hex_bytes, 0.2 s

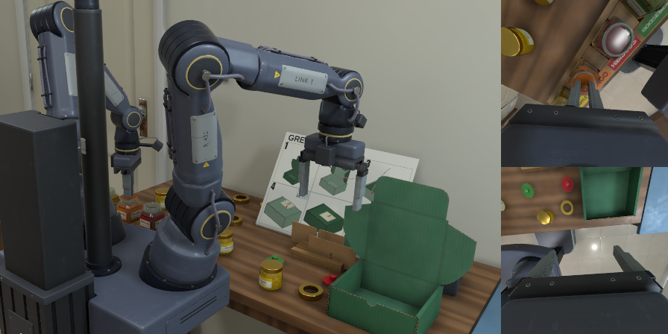R 175 394 1029, 0 100 0, 81 0 -58, 110. L -330 577 1484, 0 100 0, -10 0 -100, 14. Base. Camera 686, 1 31 95, 100 -4 0

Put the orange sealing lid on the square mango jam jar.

8008008008008008000008007FE7F4800800800B9C800800800
